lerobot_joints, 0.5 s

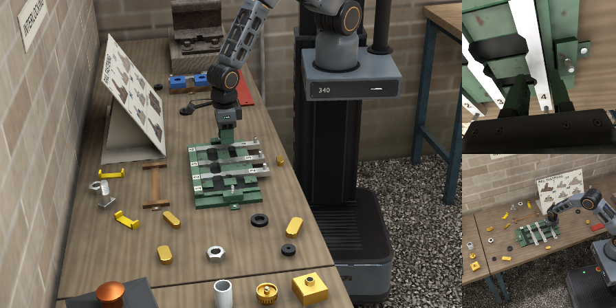R joints 46 48 93 1 38 34, 408 -356 57, 1 0 -100, -98 -17 -1, 32. Torso joints 541. Base. Camera 1962 -240 874, -87 -6 -49, -4 100 -4
{"j1.pos": 45.8, "j2.pos": 48.5, "j3.pos": 92.8, "j4.pos": 0.5, "j5.pos": 38.4, "j6.pos": 33.8, "grip.pos": 34, "t1.pos": 540.6, "forward.pos": 0.0, "left.pos": 0.0, "turn_left.pos": 0.0}

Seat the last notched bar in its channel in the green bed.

{"j1.pos": 55.9, "j2.pos": 36.8, "j3.pos": 98.4, "j4.pos": 0.1, "j5.pos": 44.6, "j6.pos": 51.9, "grip.pos": 56, "t1.pos": 540.5, "forward.pos": 0.0, "left.pos": 0.0, "turn_left.pos": 0.0}
